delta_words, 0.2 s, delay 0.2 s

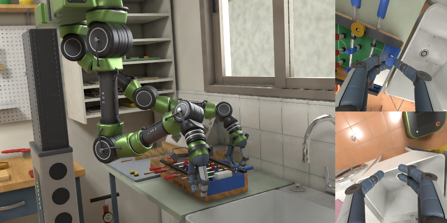R 71 392 1081, 0 100 0, -23 0 97, 31, tips 0 -24 145, 12 24 146, -12 24 146. L 263 462 1554, -5 100 4, 67 6 -74, 9, tips 0 13 144, 12 -14 146, -12 -13 146. Base. Camera 589, -1 13 99, 100 7 0

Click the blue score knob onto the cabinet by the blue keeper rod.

R right 0 tipaway 0 open 1t500500500i500500500m500499500 L left 1 down 2 away 2 tipaway 1 tipleft 1 close 9t500475487i500526486m500524487 B500500500
